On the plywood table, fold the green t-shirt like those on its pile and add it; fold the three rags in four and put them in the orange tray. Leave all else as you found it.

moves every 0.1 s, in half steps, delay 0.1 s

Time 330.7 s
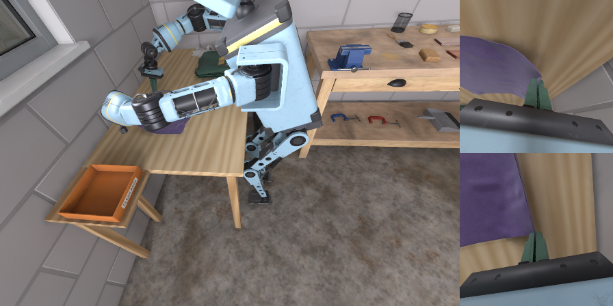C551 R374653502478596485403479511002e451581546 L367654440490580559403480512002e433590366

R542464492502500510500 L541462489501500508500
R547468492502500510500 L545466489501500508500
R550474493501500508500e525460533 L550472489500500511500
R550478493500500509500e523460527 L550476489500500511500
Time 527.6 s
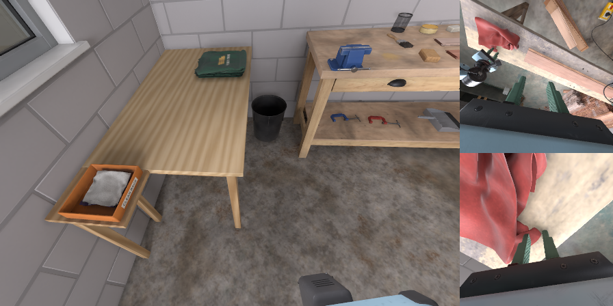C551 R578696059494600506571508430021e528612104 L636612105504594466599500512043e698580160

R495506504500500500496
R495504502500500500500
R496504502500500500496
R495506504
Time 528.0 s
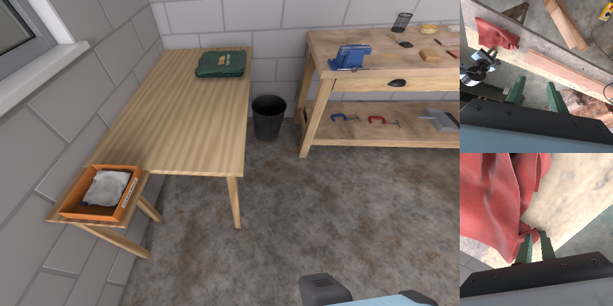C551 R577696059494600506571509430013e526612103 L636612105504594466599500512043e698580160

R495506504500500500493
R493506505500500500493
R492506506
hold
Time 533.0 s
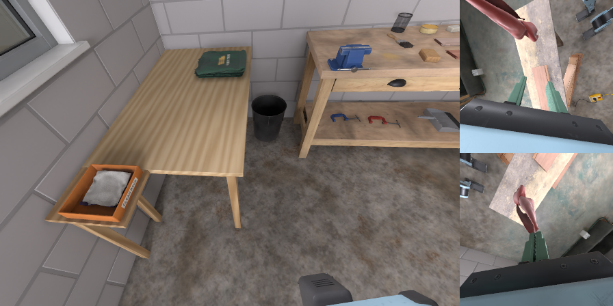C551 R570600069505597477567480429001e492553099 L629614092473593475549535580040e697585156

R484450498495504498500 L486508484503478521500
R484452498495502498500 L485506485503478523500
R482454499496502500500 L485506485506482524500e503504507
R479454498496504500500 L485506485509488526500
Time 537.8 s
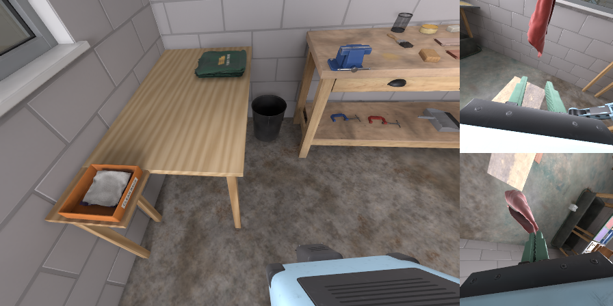C551 R518553077503591458555464425001e461539139 L599622094408534482481500598037e690605169

B446504480
B442504479
B439504478
B436505477
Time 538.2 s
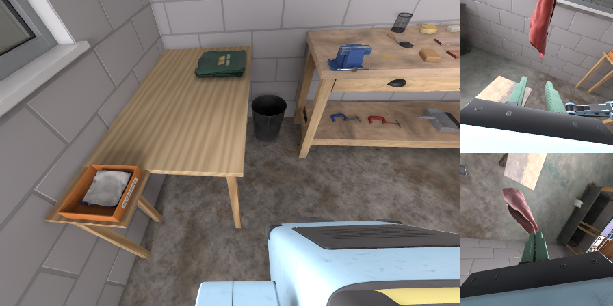C551 R509553104500591458550464422001e457539167 L592622116407534488487500599037e687605184

B433505476
B431505475
B429505474
B428506474
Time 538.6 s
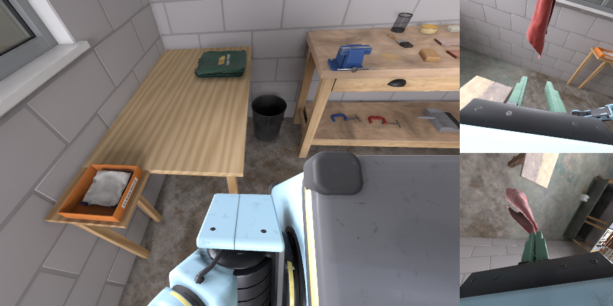C551 R502553137497591458544463418001e454539203 L585622143406534494494500600037e685605203

B426506473
B426506473
B426505473
B426505474
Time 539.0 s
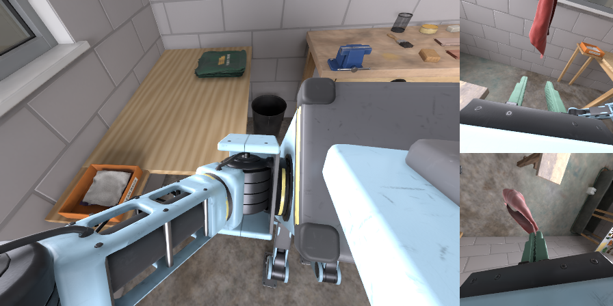C551 R497553174494591458537463415001e454539244 L580621173406534502502500600037e685605225

R499502498500502500500 B426505473
B427506474
B429506474
B431505475
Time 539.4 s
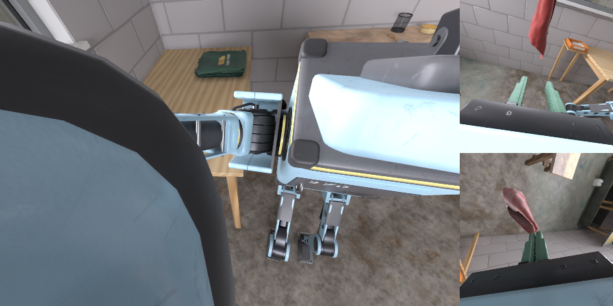C551 R494553211490591459530463412001e457539284 L577621203407535509510500599037e686605246

B433505475
B436505477
B439504478
B442504479
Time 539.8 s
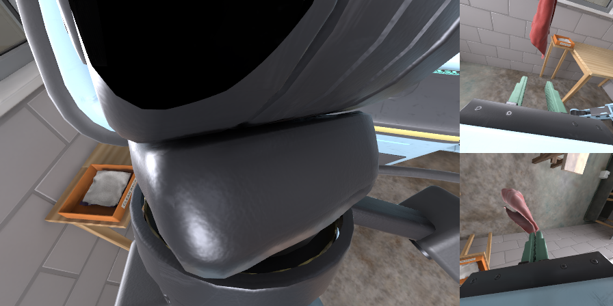C551 R494553244487591460523463410001e463539320 L577621230408534516517500598037e688605266

B446504480
B450503482
B455503484
B460503486
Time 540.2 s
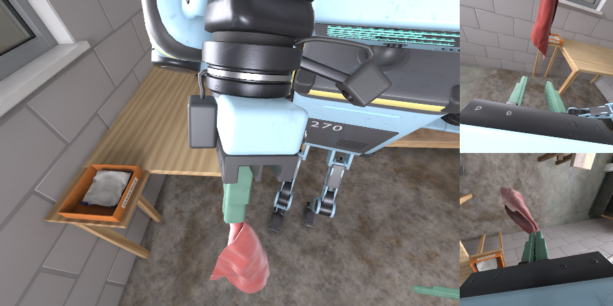C551 R496553271485591460518463409001e470539349 L578621252409534522523500597037e691605282

B464502487
B469502489
B474501490
B480501492
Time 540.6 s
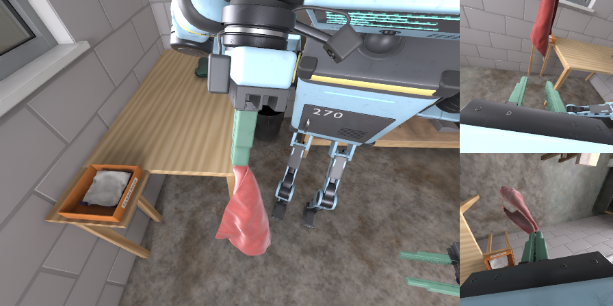C551 R499553288483591461515463408001e476539369 L579621266410534525527500596037e694605292

B485501495
B491501497
hold
B500498496
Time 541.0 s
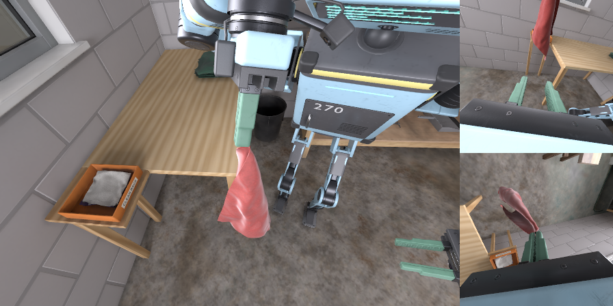C551 R500553294483591461513463408001e478539377 L580621272410534526528500596037e695605297

B502495489
B504491480
B505488472
B506485464
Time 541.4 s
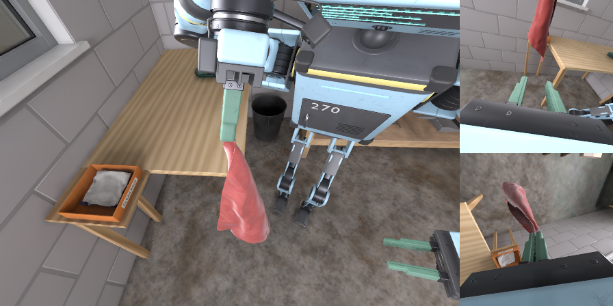C551 R492553298481591462510463407001e475539381 L572621272411534530532500595037e690605294

B507481457
B509478450
B510475443
B510473438
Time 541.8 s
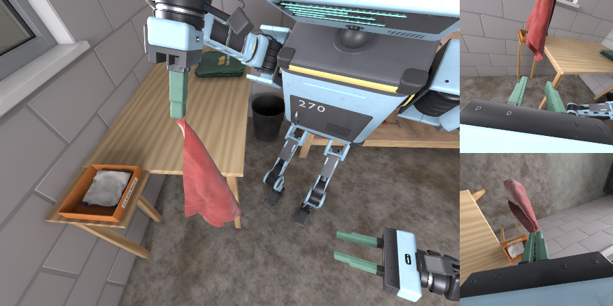C551 R470553314476591465497463407001e465539397 L545621278416534542545500589037e667605284

B511471433
B511469429
B512467424
B512465420
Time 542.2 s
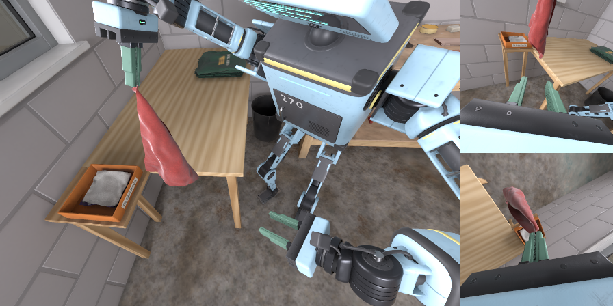C551 R440553344469591471478463410001e453539425 L506622293426534558562500578037e628605274

B513464419
B513464418
B513464416
B513464417
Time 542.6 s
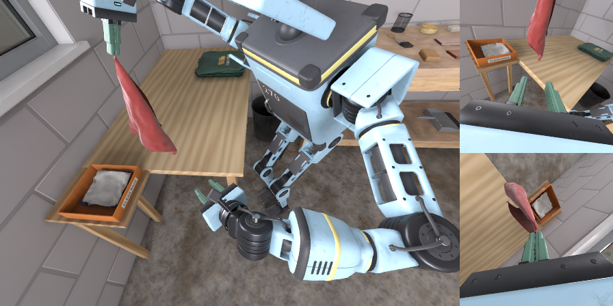C551 R414553387463591479456463418001e446539462 L465622322443535575579500561037e580605273

B513464418
B513465420
B512466421
B512467425
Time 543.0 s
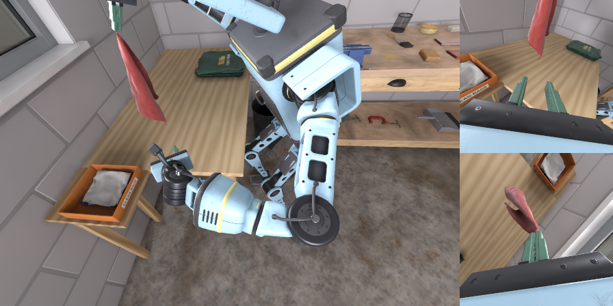C551 R399553435459591489438463431001e449539500 L433622359463535586592500539037e532605284

B511469430
R502498499 B511471435
B510474440
B509477446
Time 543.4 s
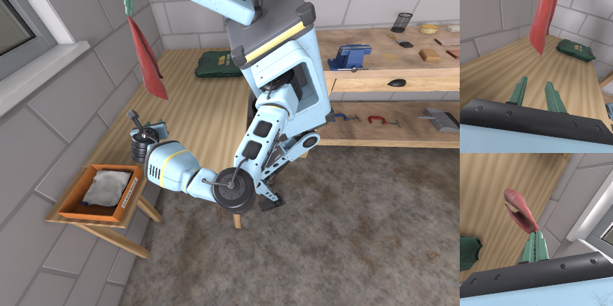C551 R396553478458591497425463445001e458539532 L413622396482535592598500520037e494605303

B508480453
B507483460
B506486468
B504489475
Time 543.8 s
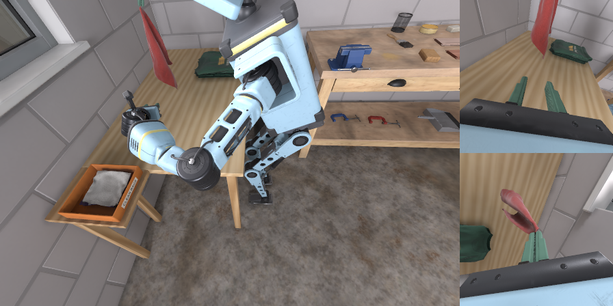C551 R399553505458591503418463456001e469539552 L405622422494535594600500506037e470605321

B503493483
B501497492
hold
hold
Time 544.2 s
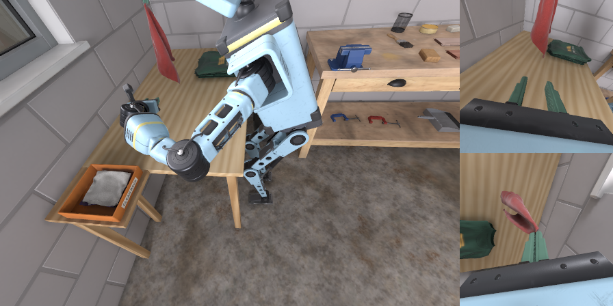C551 R400553514458591505416463460001e474539559 L403622430498535594600500502037e462605328

hold
hold
hold
hold
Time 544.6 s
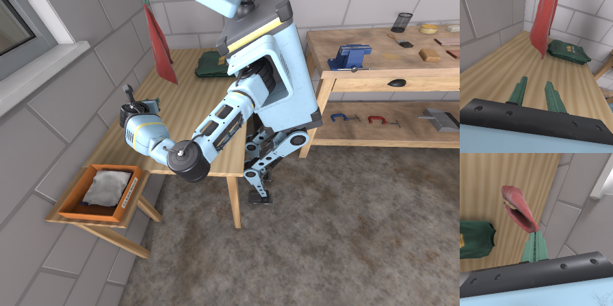C551 R400553513458591505416463460001e473539558 L403622430498535594600500502037e463605328

hold
hold
hold
hold
